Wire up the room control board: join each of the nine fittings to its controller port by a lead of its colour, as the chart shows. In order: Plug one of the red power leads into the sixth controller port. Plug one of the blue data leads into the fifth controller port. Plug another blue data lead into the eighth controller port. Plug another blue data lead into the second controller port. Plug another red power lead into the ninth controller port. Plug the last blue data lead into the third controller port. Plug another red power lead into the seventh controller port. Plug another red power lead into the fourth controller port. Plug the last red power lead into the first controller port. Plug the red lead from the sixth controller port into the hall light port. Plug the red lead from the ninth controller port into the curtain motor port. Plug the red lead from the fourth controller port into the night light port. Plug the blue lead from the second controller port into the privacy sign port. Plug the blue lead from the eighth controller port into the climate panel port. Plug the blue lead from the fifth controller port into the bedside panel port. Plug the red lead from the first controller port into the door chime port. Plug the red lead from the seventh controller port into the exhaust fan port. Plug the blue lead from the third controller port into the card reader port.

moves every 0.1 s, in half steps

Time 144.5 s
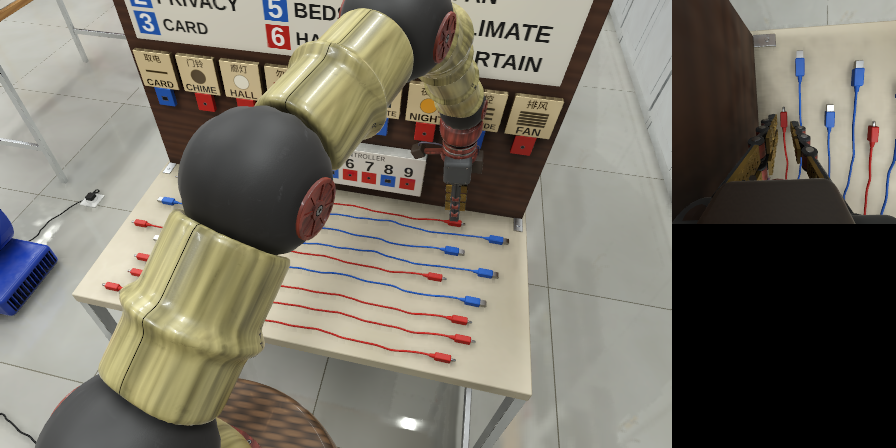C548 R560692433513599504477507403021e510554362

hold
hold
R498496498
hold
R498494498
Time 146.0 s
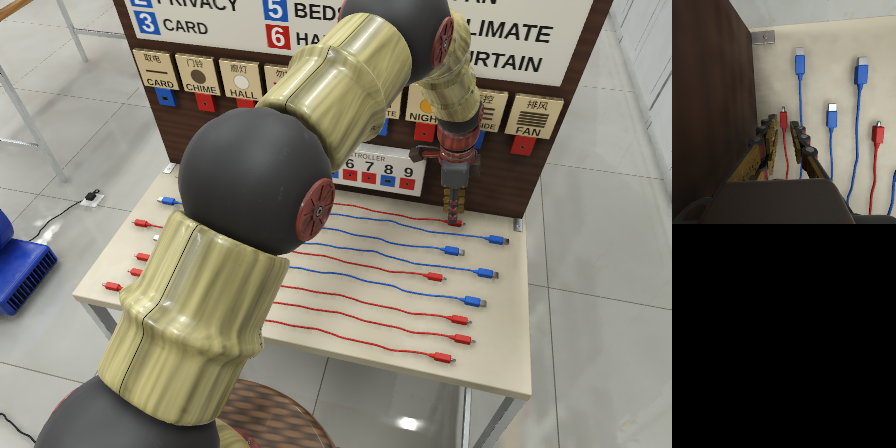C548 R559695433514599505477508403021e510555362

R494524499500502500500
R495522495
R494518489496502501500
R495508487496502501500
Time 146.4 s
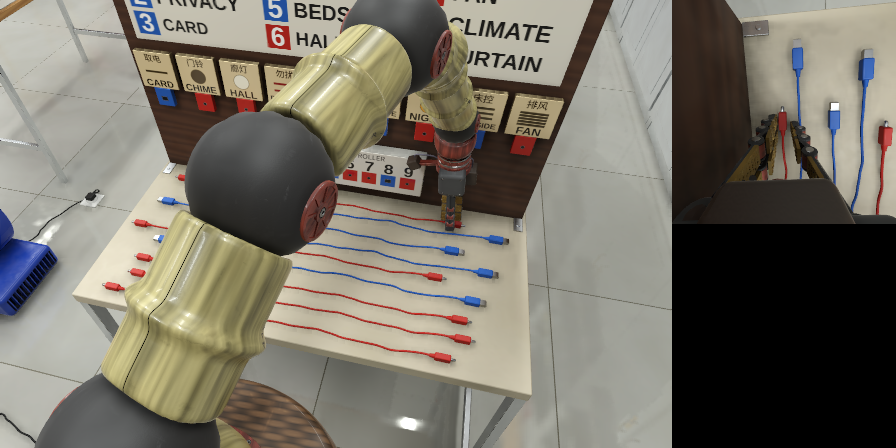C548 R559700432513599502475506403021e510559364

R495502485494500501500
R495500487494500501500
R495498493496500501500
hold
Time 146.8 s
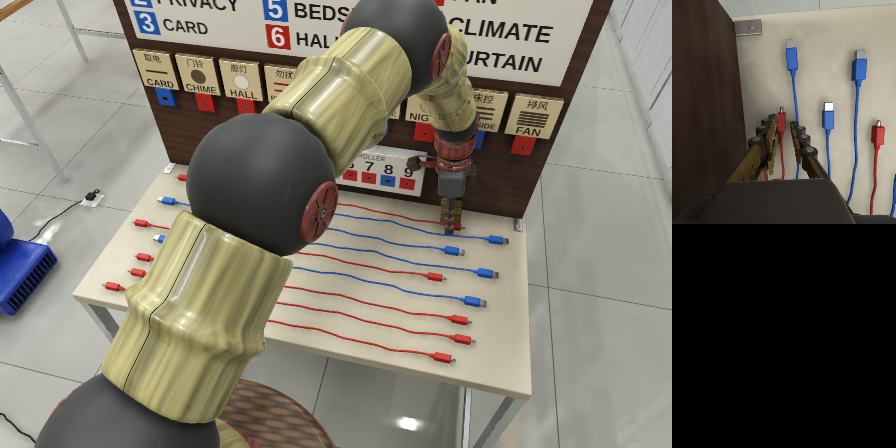C548 R558700430513599499475502403021e510560364

R498498498
R498498500498500500479
hold
hold
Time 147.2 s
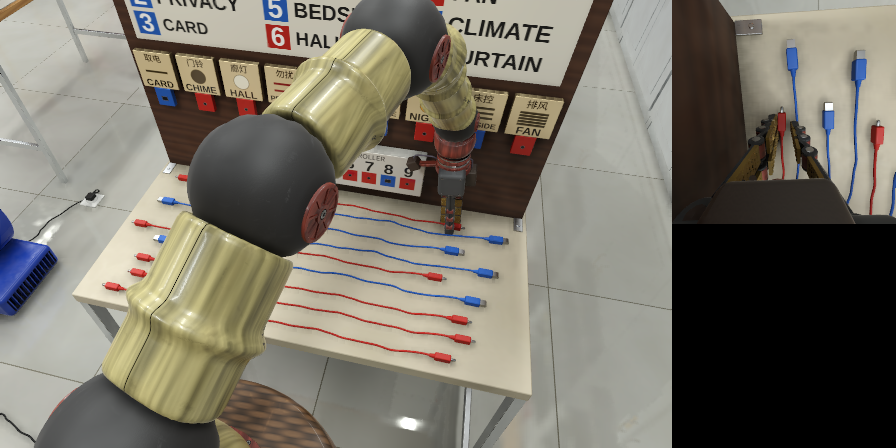C548 R558700430513599498475502403021e510560365

R498498498
hold
hold
hold
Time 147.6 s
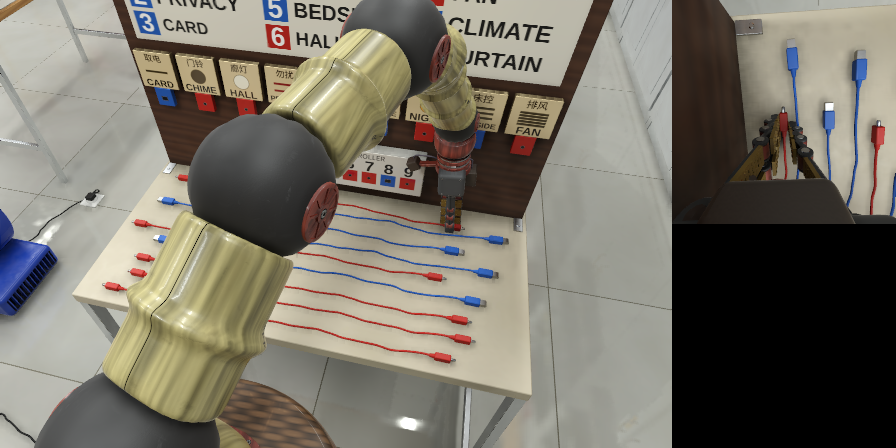C548 R558700430513599498475502403013e510561365

hold
hold
hold
R496488499
R493478496500498500500
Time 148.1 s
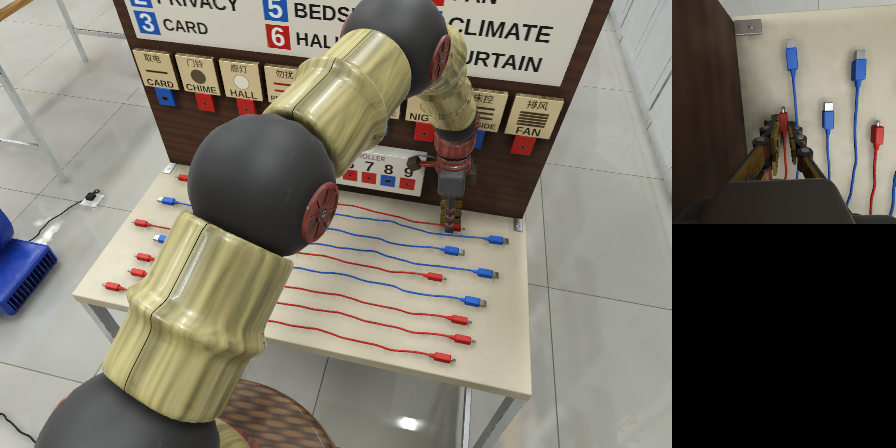C548 R558700430512599498475501403012e510560364

R483462492500494500500
R471450484500488500500
R458434475500482500500
R450426465500476500500
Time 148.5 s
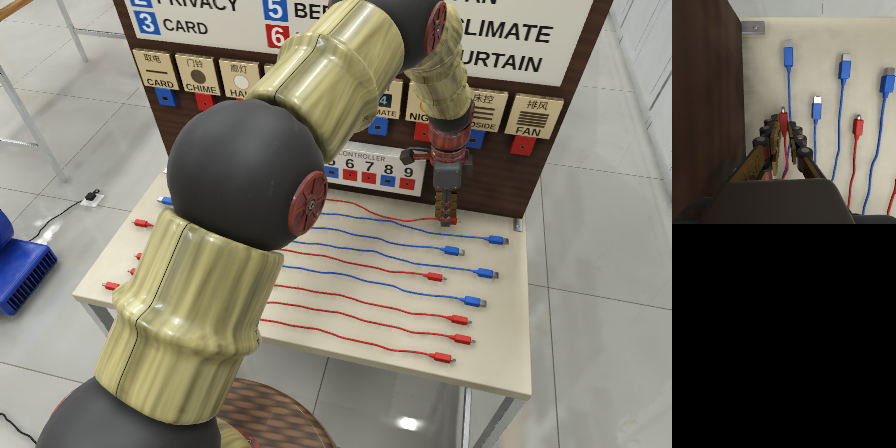C548 R554693428513599500481502402012e506549361

R443422459500470500500
R440424457498468502500
R436428454498468502500
R431438451498468502500
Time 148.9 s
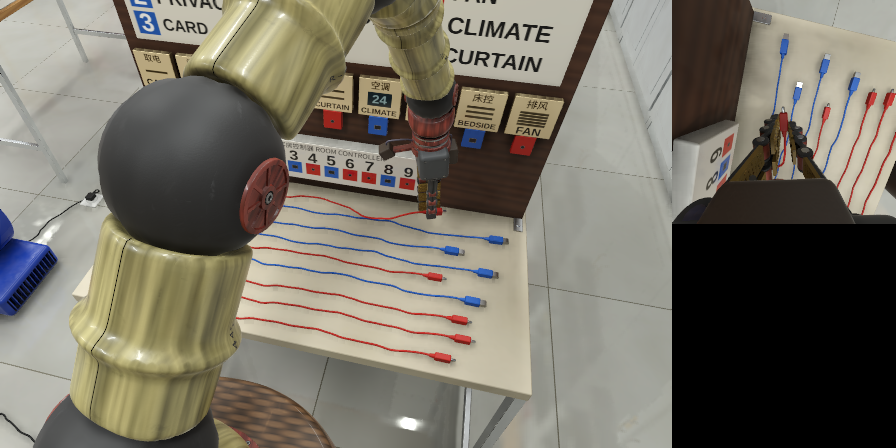C548 R542677420513599503503502400012e498531352

R425448447498468502500
R420456444498466502500
R416462443498466502500
R414466443498468502500
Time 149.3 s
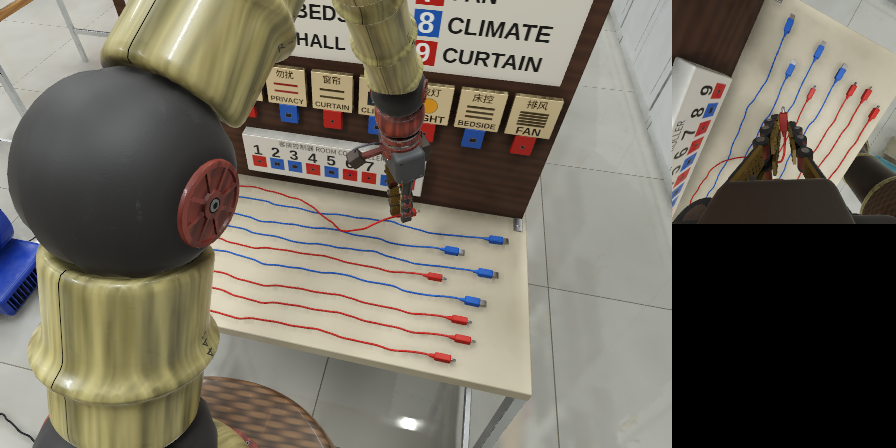C548 R524666407512599506530502405012e488517342

R414470441498468502500
R414470441500466502500
R414470441500466502500
R416470443498468502500
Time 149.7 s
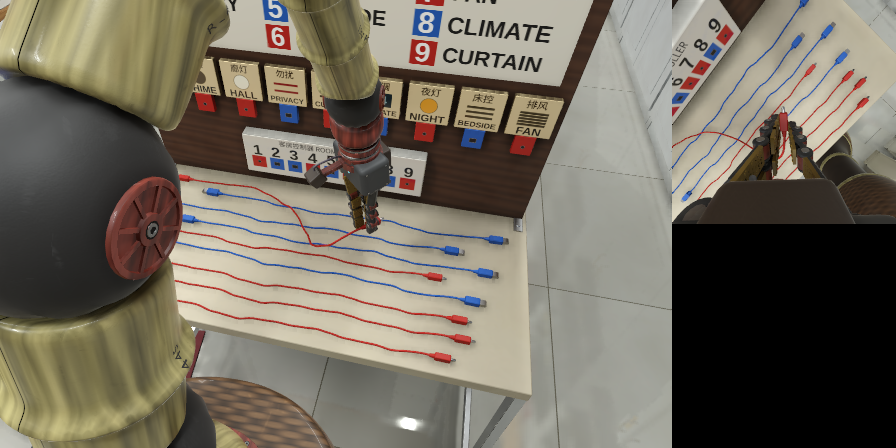C548 R506660394511599509552502415012e478507331

R423476457498468502500
R436488476498466502500
R454508507500466502500
R473526533500468502500
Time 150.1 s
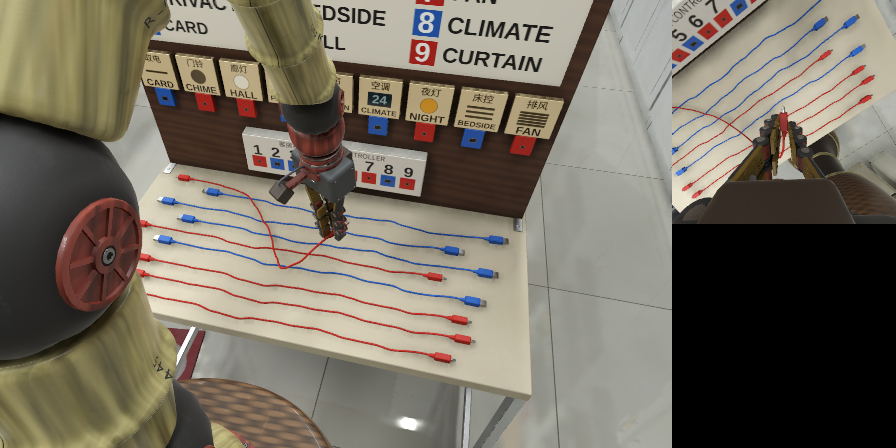C548 R492658389509599510571501430012e471503326

R491540561500468502500
R502548580500466502500
R508550588502466500500
R512546588502468500500
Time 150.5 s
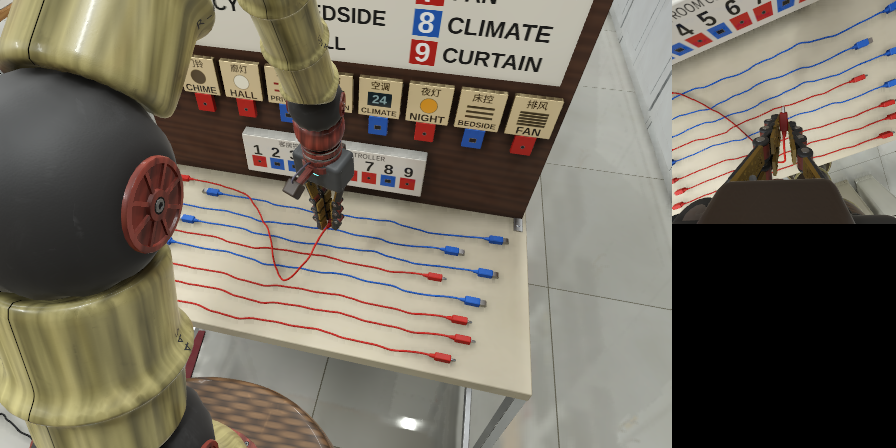C548 R492668405505599510586501449012e474513341

R514538591502468500500
R516534591504468501500
R518532588504472501500
R520526582504478499500
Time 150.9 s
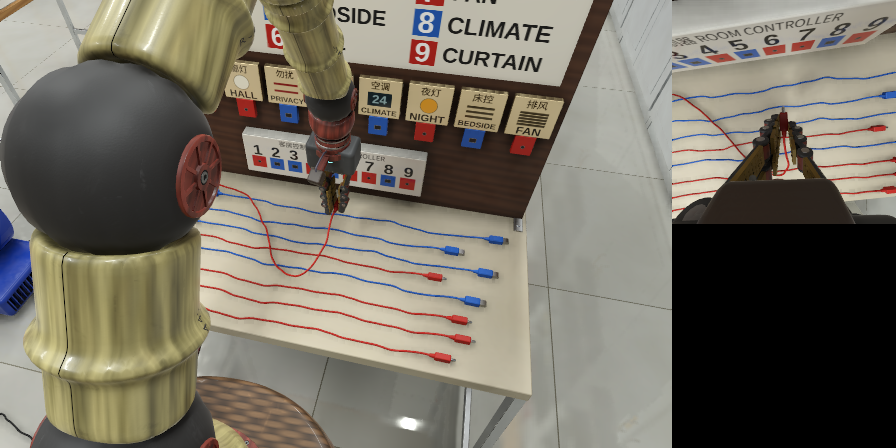C548 R494676422503599511594501467012e477525354

R516518569502484498500
R511512553502490500500
R509504535
R506500520
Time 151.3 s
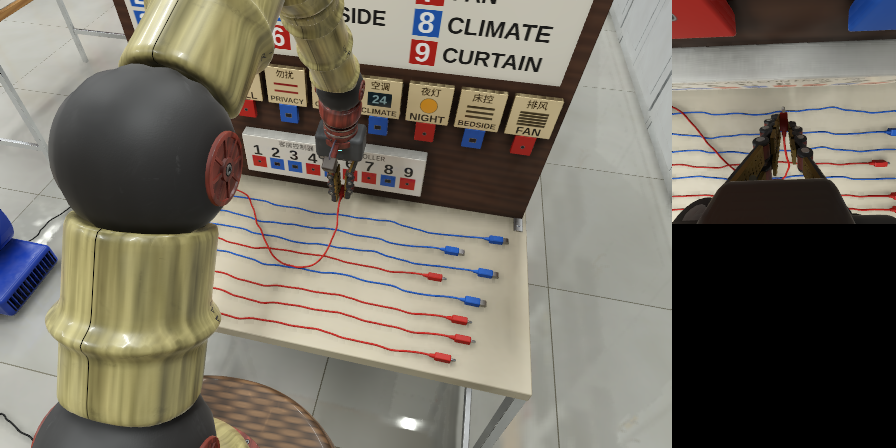C548 R497681437501599512597502477012e479533361

hold
R502496500
hold
hold
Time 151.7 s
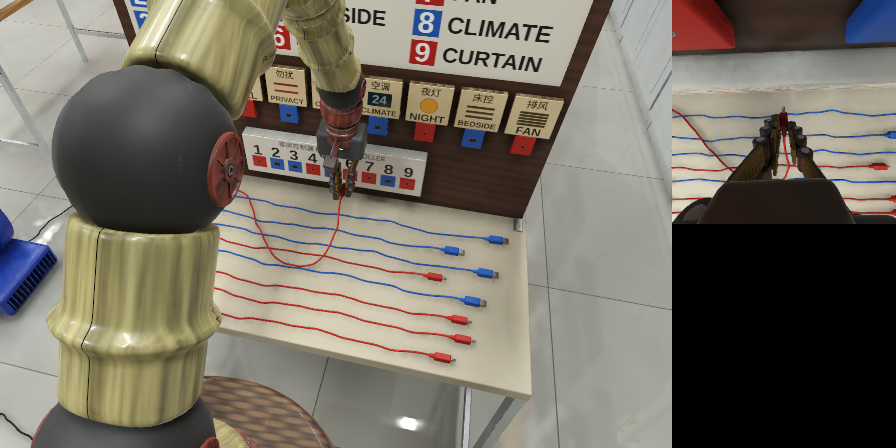C548 R498681438501599512597502477012e479534362

hold
hold
hold
R502496498
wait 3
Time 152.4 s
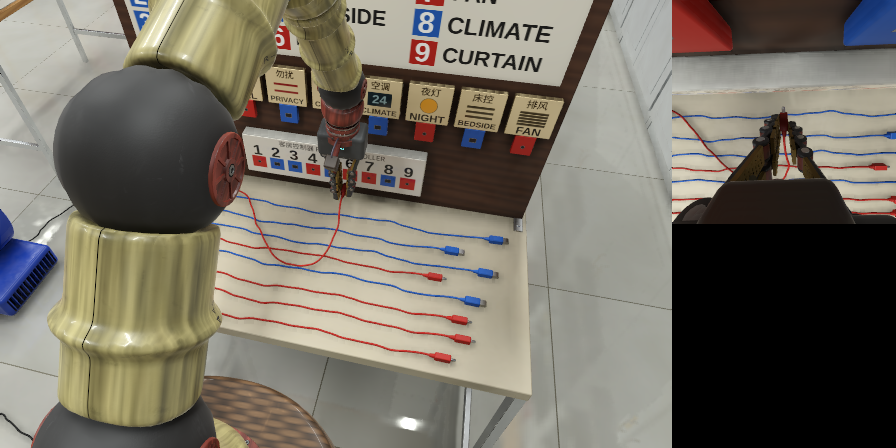C548 R498681438501599512597502477012e480534362

R500496500
R504496503
R505496507
R505496507
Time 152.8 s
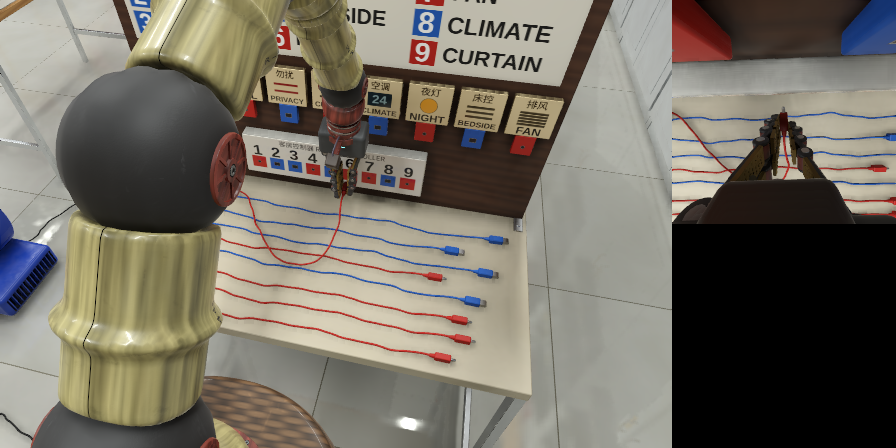C548 R499681440501599512597502477012e480534362

R503496507
R502496509
R502494509
R502496509
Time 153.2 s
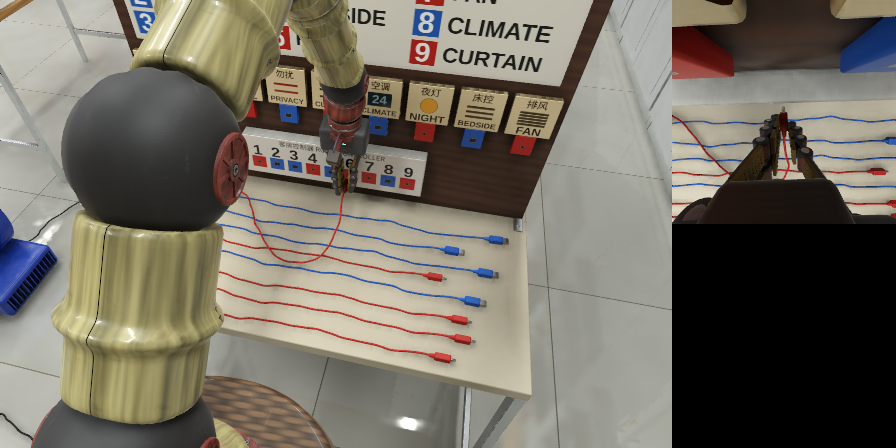C548 R499680442501599512597502477012e480535363

R503496507
R503498507
R504496509502500498500
R504496509
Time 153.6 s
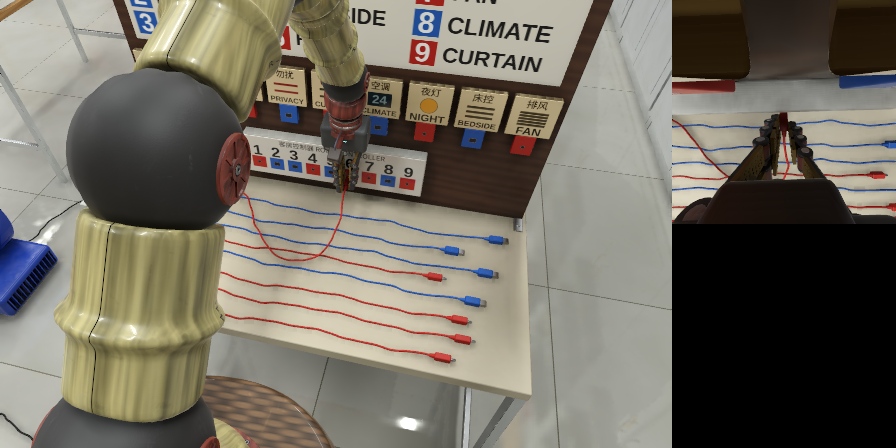C548 R500681444502599513597501477012e480536364

R504494509
R504492511504500499500
R505490513
R505488517
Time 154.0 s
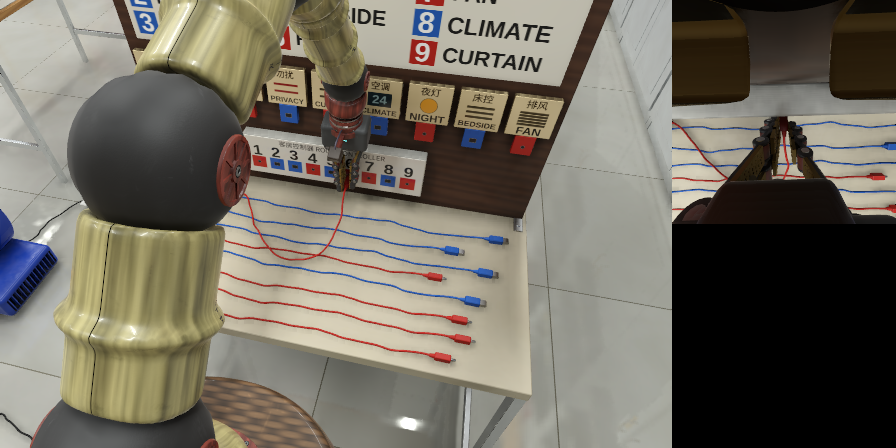C548 R500681445502599513597501477012e480537364

R506488520506500499500
R506488520
R506488520
R506488518
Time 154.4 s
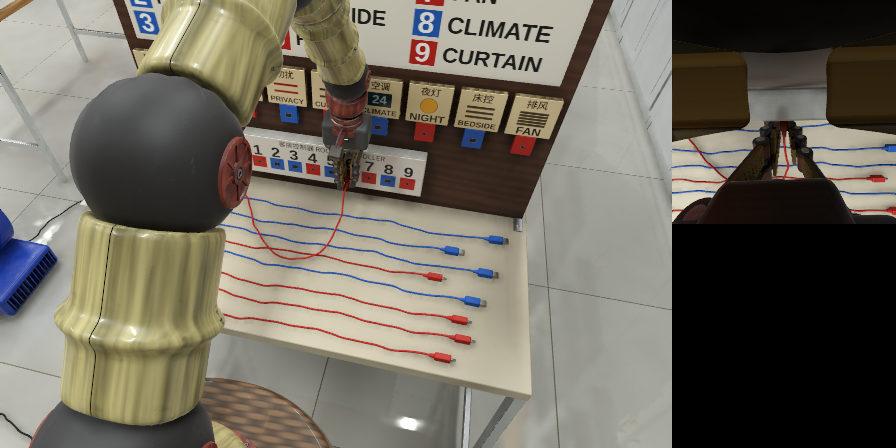C548 R500681446502599513597501477012e481538365

R504490509504500499500
R502492500502500498500
R501494496500500500500
R498496491
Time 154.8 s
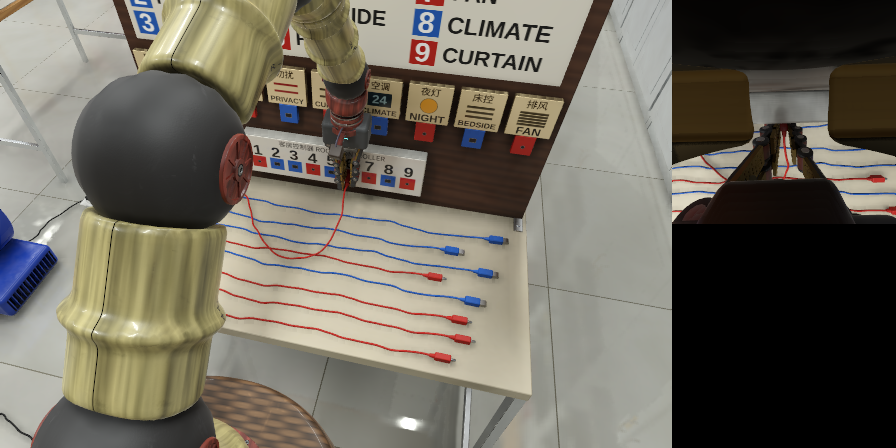C548 R500681446502599513597501477012e480538365

R498498489498500502500
R497498487
hold
hold
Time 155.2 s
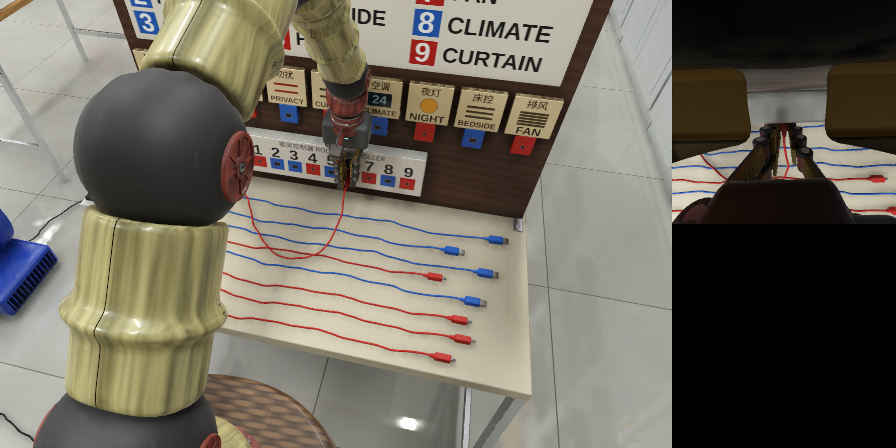C548 R500681446502599513597501477012e480537365

R498498491498500500500
R499496496500500500500
R502494500502500500500
R503490505504500499500
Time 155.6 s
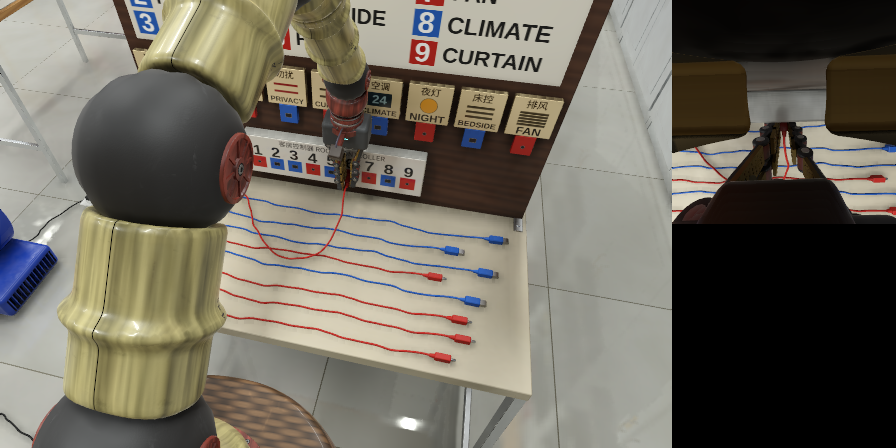C548 R500681446502599513597502477012e480538365

R504488509
R505486513507500497500
R505486515
R505484515
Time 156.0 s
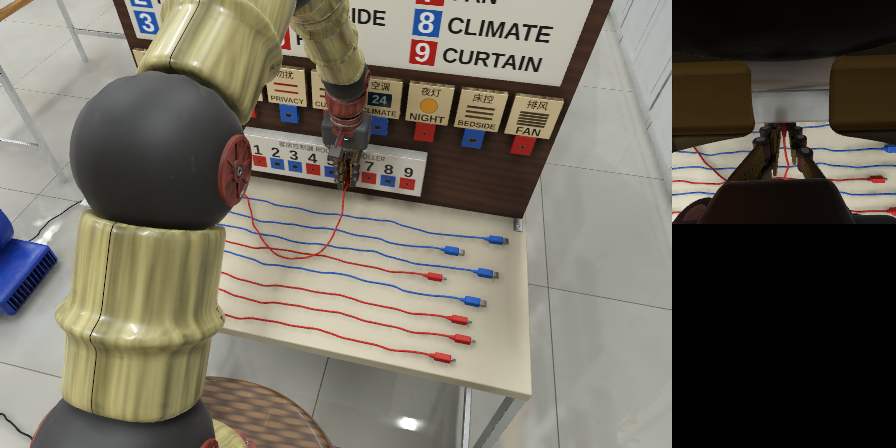C548 R500681446502599513597501477012e480538365

R505486513
R504488509506500499500
R503490505504500499500
R502490502502500500500
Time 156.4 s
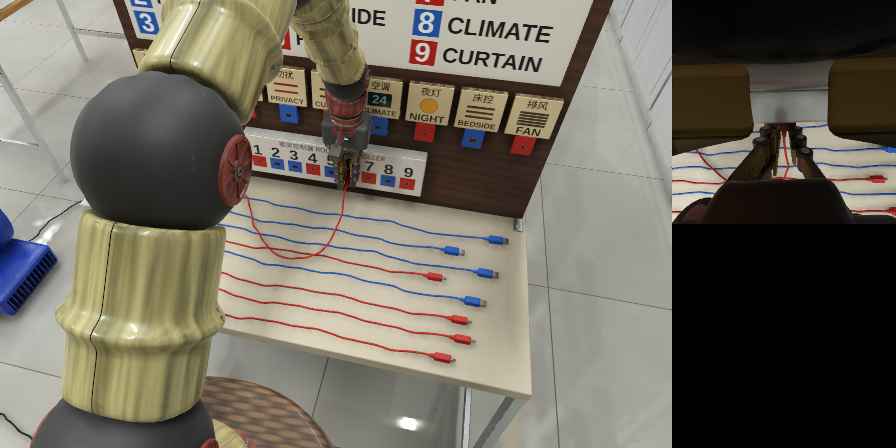C548 R500681446502599513597501477012e480538365

R500492500
hold
hold
R500492500502500498510
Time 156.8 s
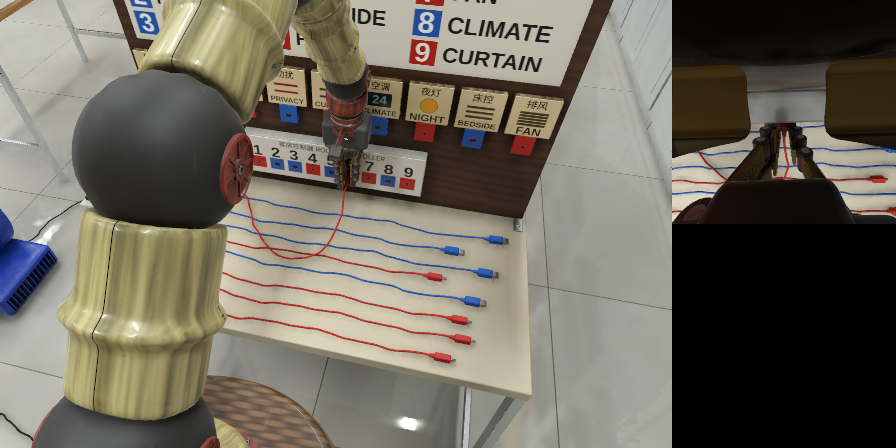C548 R500681446502599513597501477012e481538365

R500492500502500498508
hold
hold
R501498496500500500500
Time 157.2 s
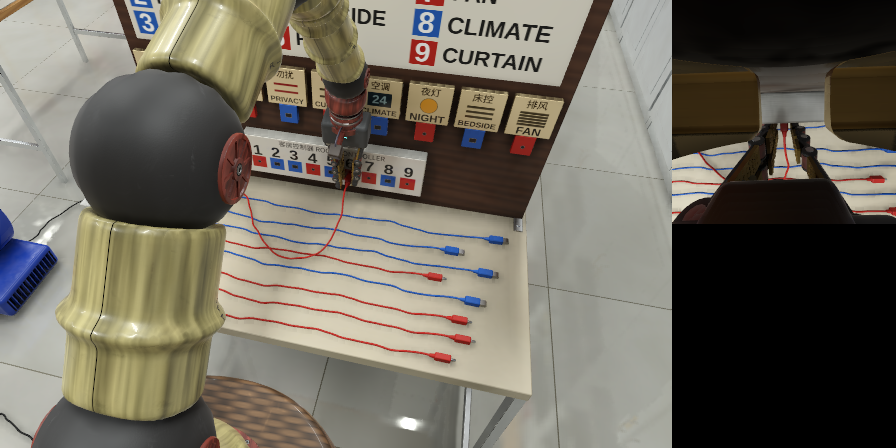C548 R500680446502599514597501477021e480537364

hold
R501496496
R499488494
R496480491500498500500
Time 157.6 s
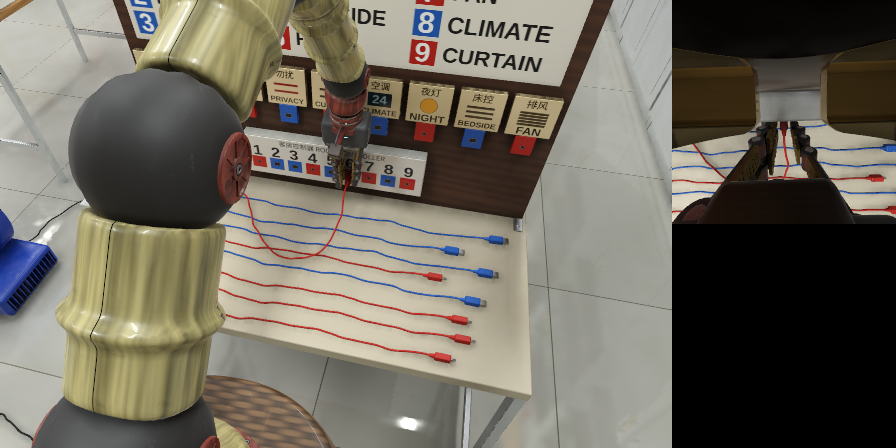C548 R500680446502599514597501477020e480537364

R489472483500494500500
R481468474500488500500
R469466463500480500500
R458470458500472500500
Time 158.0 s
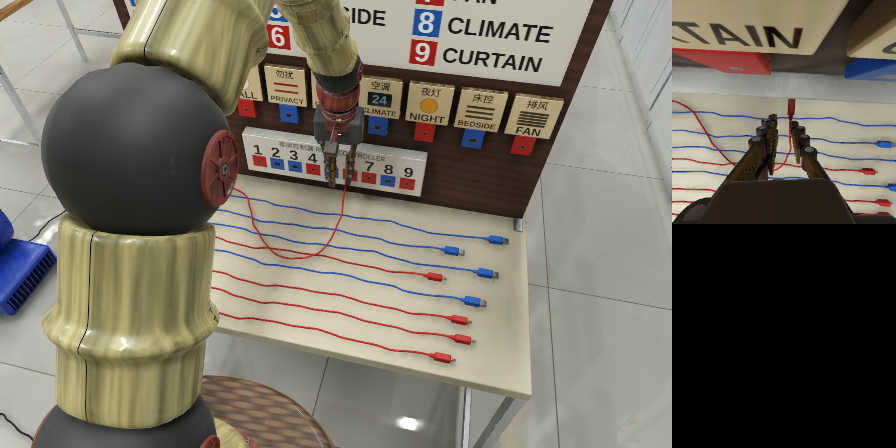C548 R495673440501599514599501488020e478530360

R447478462498468502500
R439486471498464502500
R432494486498462500500
R427498499498462500500
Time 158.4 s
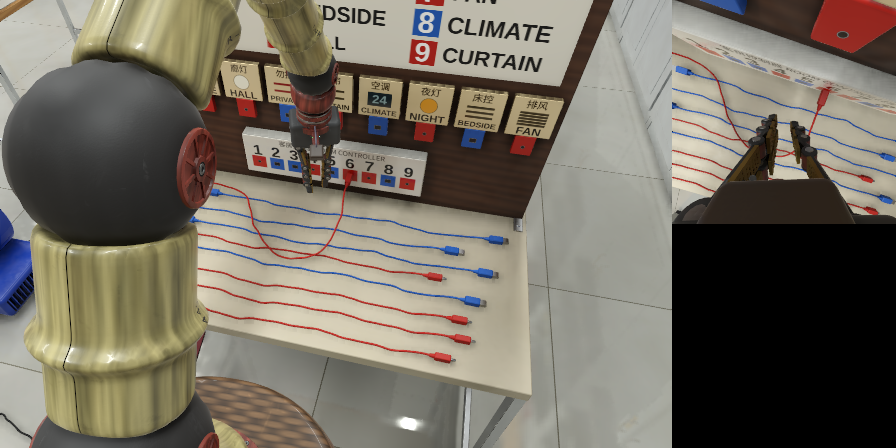C548 R482671435498599513599500515020e472525356

R422500510500462500500
R422502512500464502500
R424502513500464502503
R423500514500462500500
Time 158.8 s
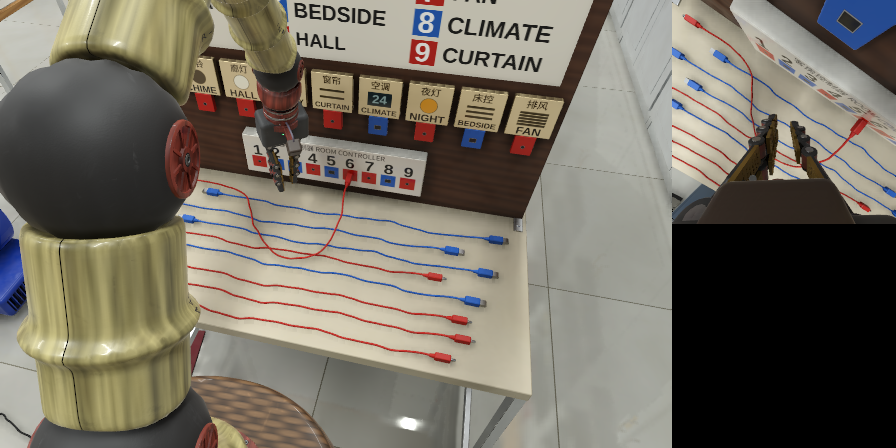C548 R467672438495599512593500537020e464527358

R421502514500462500500
R421504514500462500500
R423502514500464502500
R424502513500464502500
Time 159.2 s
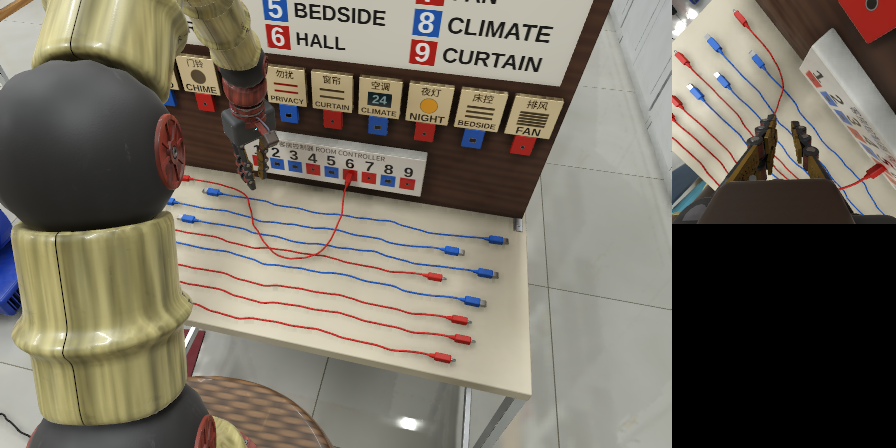C548 R450673442493599509579500562023e456530361

R424502513502462500500
R425506515502462500500
R432508522502462502500
R439516528500462502500
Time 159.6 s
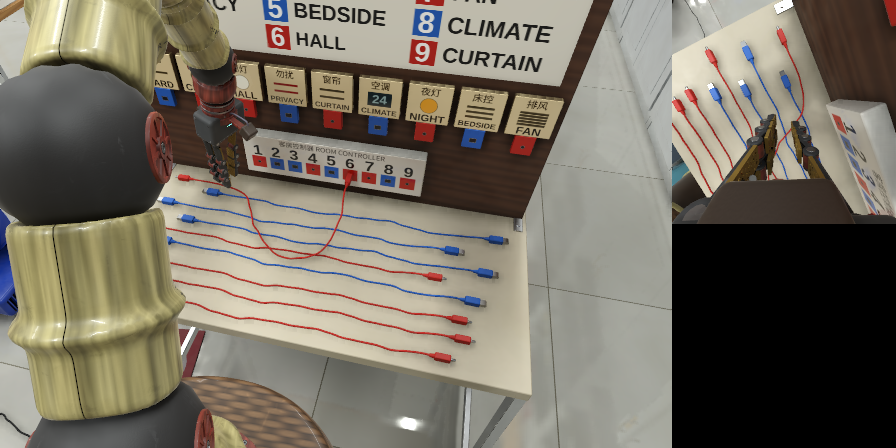C548 R433676446490599507556500583023e448534365

R449520540500464500500
R458528546500464500500
R466538546502468500500
R473544539502472502500
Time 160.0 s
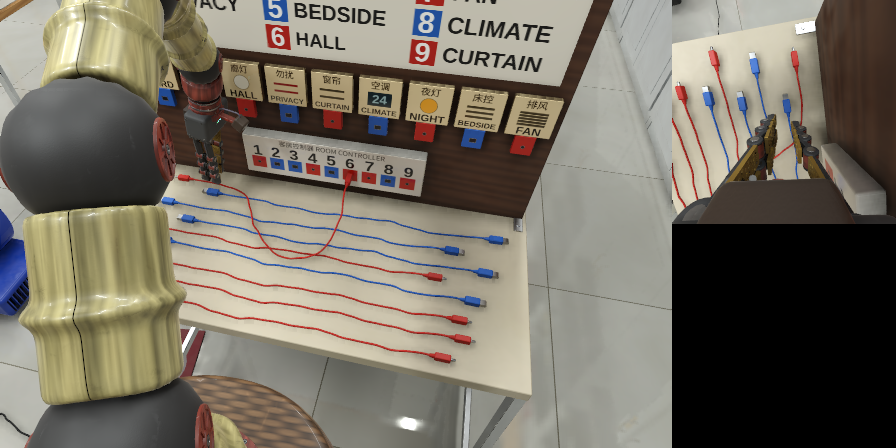C548 R423683457489599503533500594023e443546372

R482546529502480502500
R490542518502488500500
R496532507502494500500
R498520500
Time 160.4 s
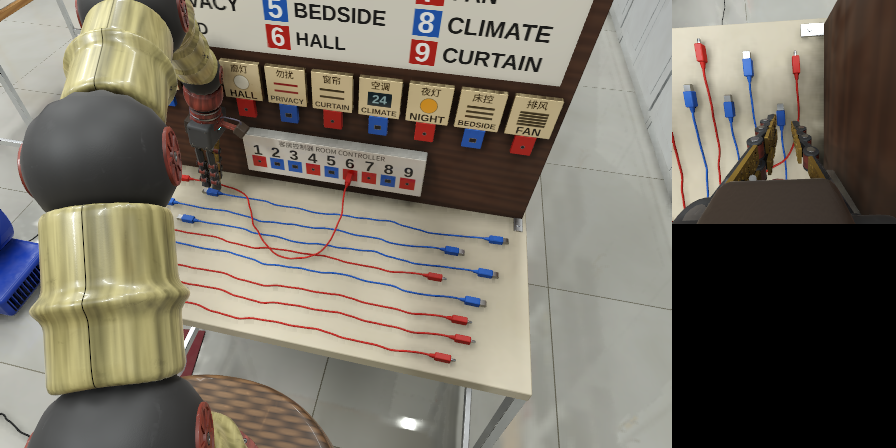C548 R421692460489599502525501597023e442557377

hold
R503500496
R503496496502500500500
hold
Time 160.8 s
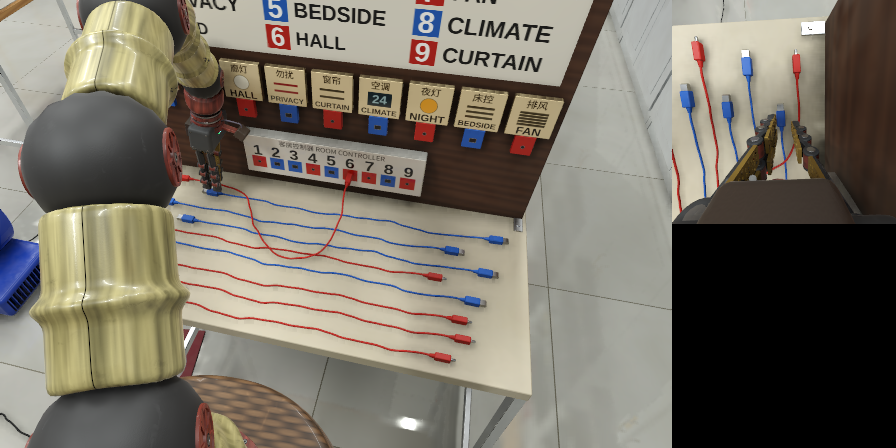C548 R421693460489599503525500597023e442558377

hold
R501500496
R501506494
R500514492
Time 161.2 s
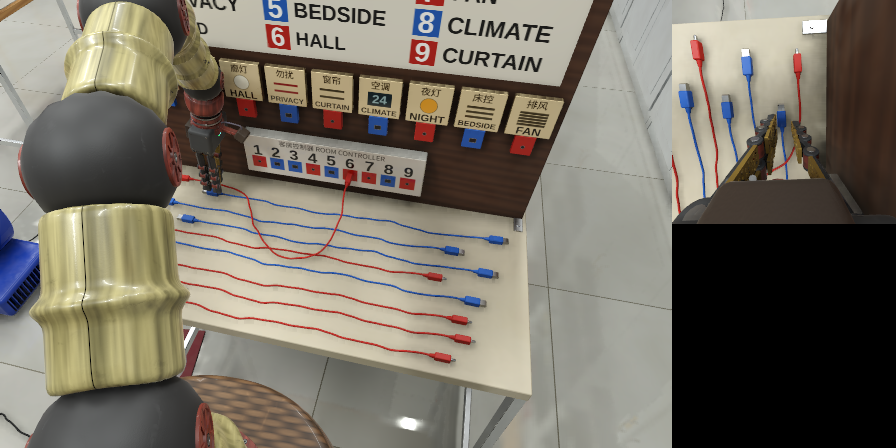C548 R421695460489599503525500597023e442558377

R499518494
R499520494
R501518494
R503512496
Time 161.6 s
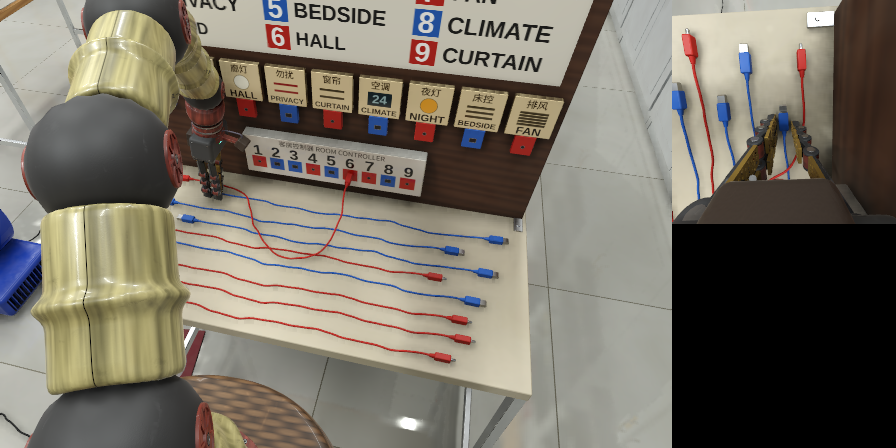C548 R421699459489599503525500597023e441561378

R503506496
hold
R501498496
R501498496500500500477
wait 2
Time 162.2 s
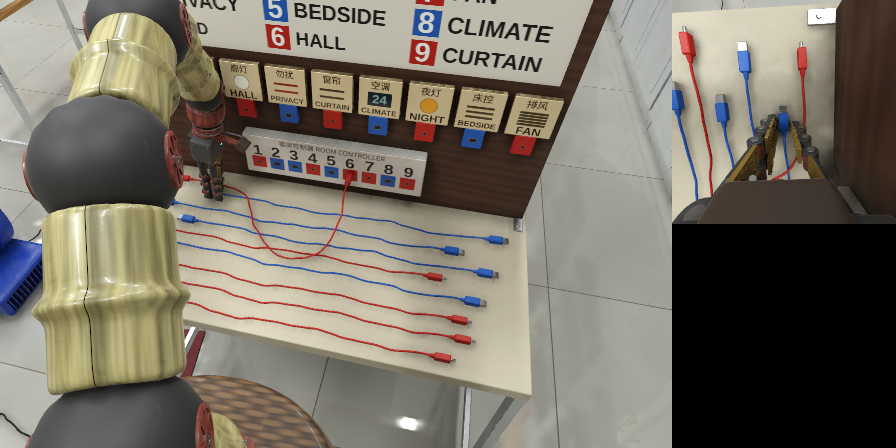C548 R421700459489599503525500597023e441562378

hold
hold
hold
hold
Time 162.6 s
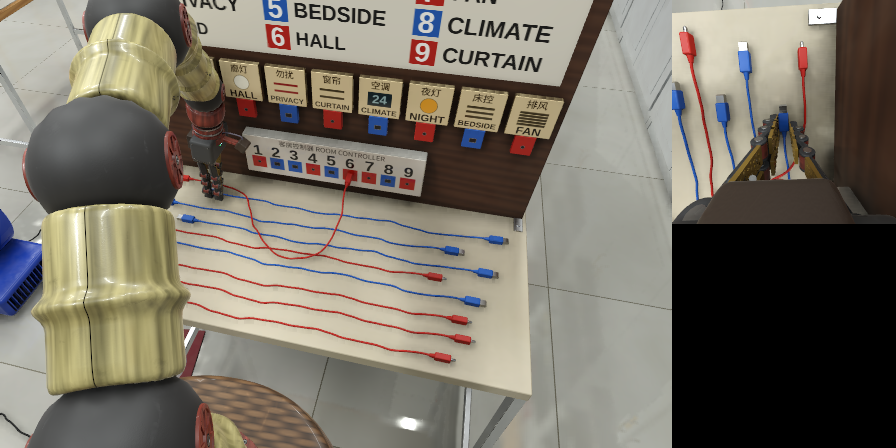C548 R421700459489599503525500597016e441562378

hold
hold
hold
hold
hold
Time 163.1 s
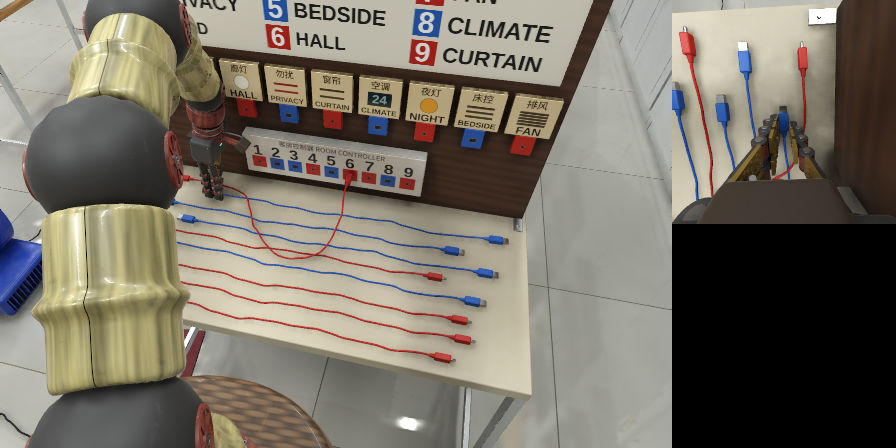C548 R421700459489599503525500597015e441562378

R504490499
R507480495
R512462484502506500500
R516446473500512500500
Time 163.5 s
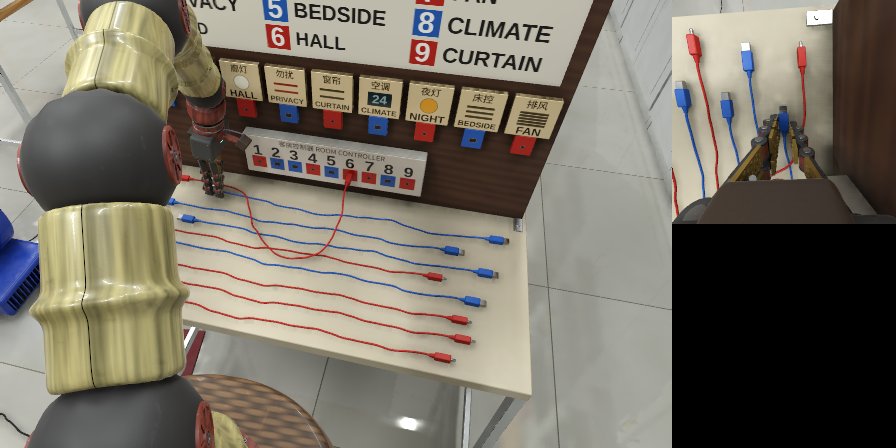C548 R422696457489599504528499596015e442558377

R521430457500518500500
R528422447498524500500
R529420439498530500500
R532422433498532500500
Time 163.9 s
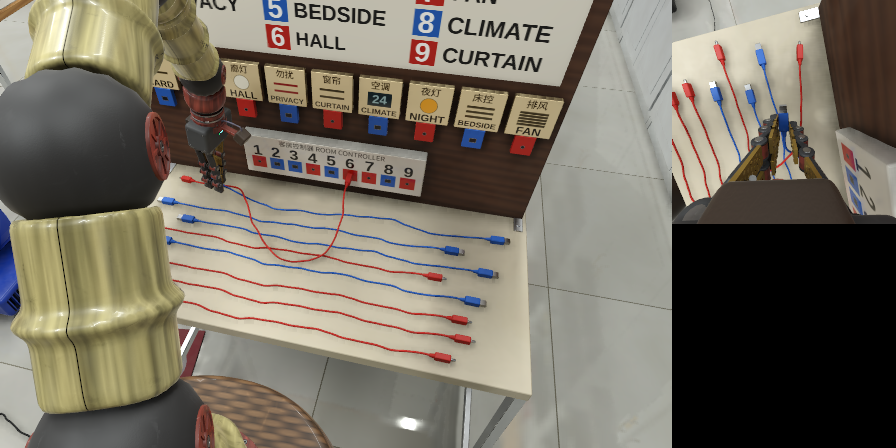C548 R428680446489599507546499589015e445540368

R536428428498532500500
R539436422498532500500
R540448416498532500500
R543456411498532500500
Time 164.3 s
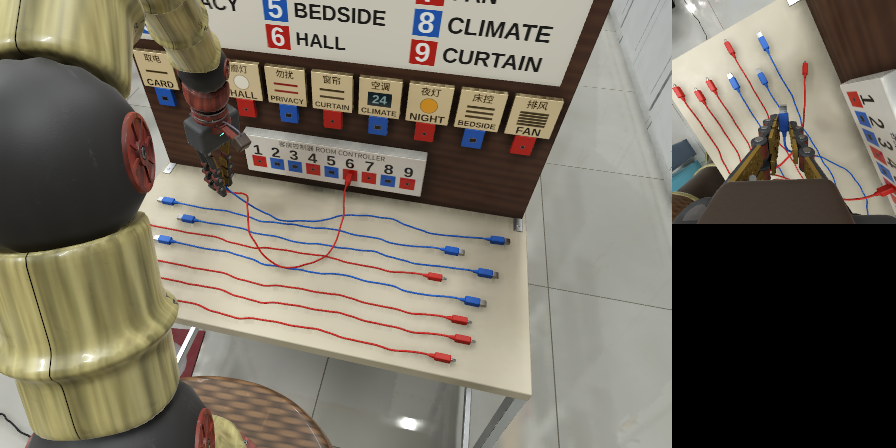C548 R436668429491599509565499576015e449523354

R546462408498532500500
R548464406498532500500
R548466406496534499500
R548468408496534499500
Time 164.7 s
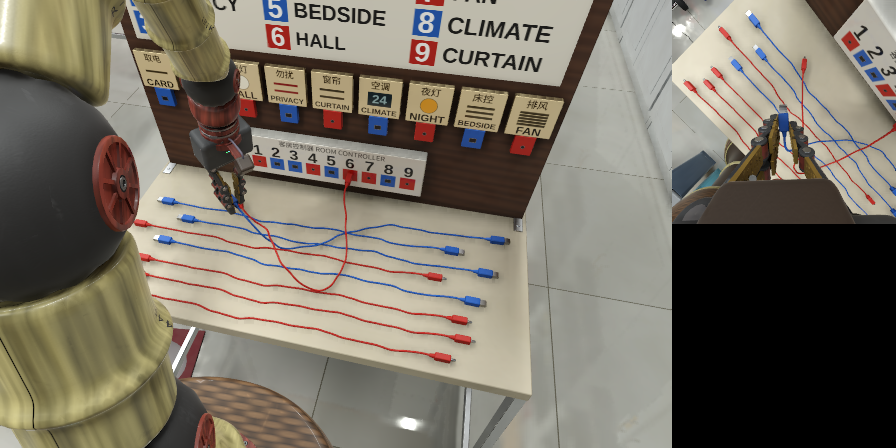C548 R446661410493599511581499558015e453511340

R547470412498532500500
R549472421498532500500
R553484444498532500500
R556500475498532500500
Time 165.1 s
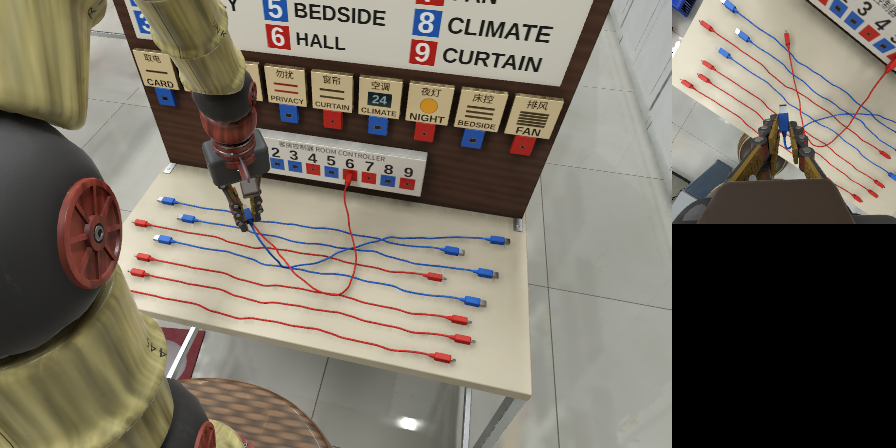C548 R456657395496599512593500538015e457503328

R561520513498532500500
R562532544498534500500
R564540563500534500500
R563542569500532498500
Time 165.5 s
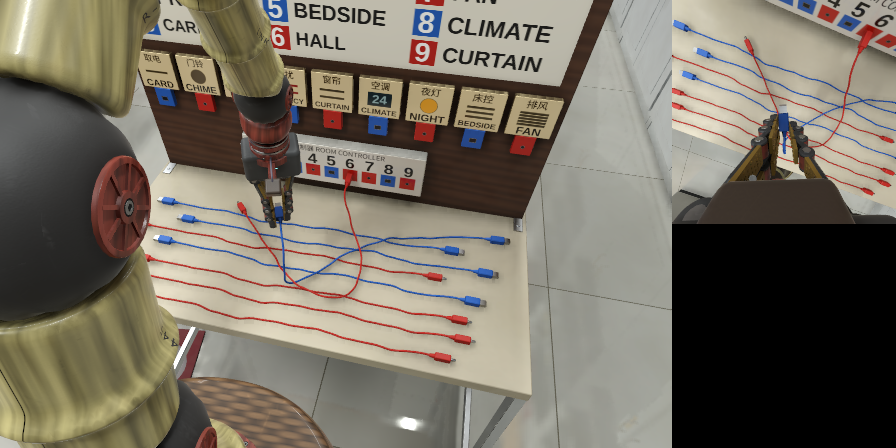C548 R469665406498599511599501514015e463509337

R561540570502532498500
R558538576502532498500
R552538581502532498500
R547536586502532498500
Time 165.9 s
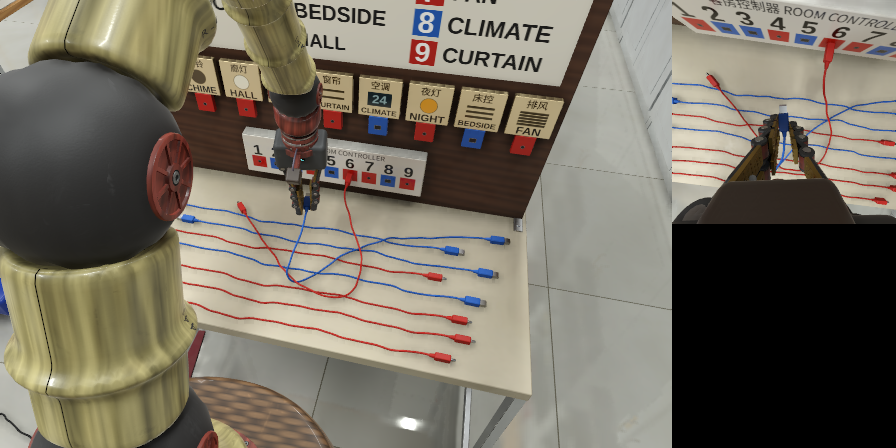C548 R479673420500599511600501493015e469521350

R541530584502528498500
R534526579502522498500
R527518567504516499500
R520512551502510498500
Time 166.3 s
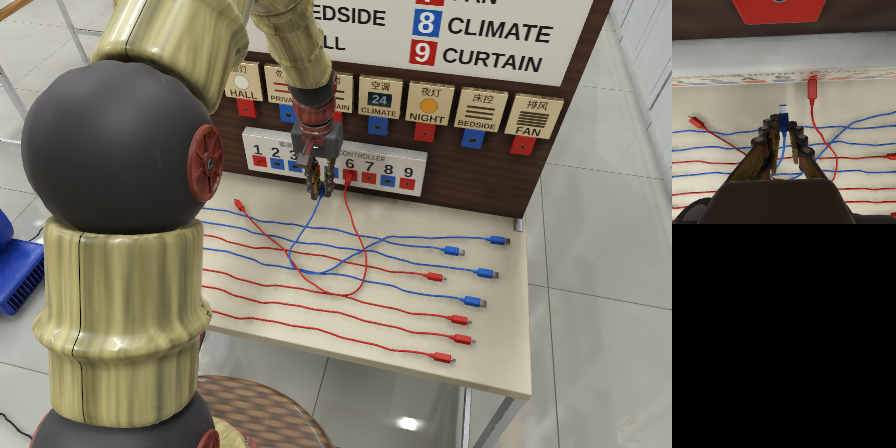C548 R487680438503599511597500475015e472532361

R513504535
R506500520
R503498507
hold
